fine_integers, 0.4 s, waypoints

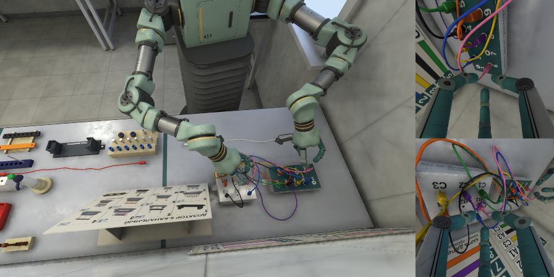R 660 -80 145, 34 50 -80, 42 68 60, 31, tips 0 -26 147, 20 11 147, -19 11 147. L 672 191 112, 59 19 -79, -78 -13 -61, 28, tips 0 22 147, 19 -11 146, -19 -11 146. Base. Camera 802 -242 777, -44 12 -89, 28 96 0
66022,-7982,14546,7844,26932,8905,3143,0,-2628,14660,1987,1133,14654,-1899,1109,14657,67234,19134,11156,-19665,16057,-4733,2842,0,2224,14655,1928,-1130,14614,-1926,-1073,14644,0,0,0

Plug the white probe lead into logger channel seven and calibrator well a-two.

58779,-11760,16556,6490,29524,2112,2851,0,-2322,14666,1965,1118,14638,-1944,1142,14652,65211,19980,13734,-16481,20826,-1195,2892,0,2222,14689,1944,-1125,14609,-1986,-1115,14677,0,0,0
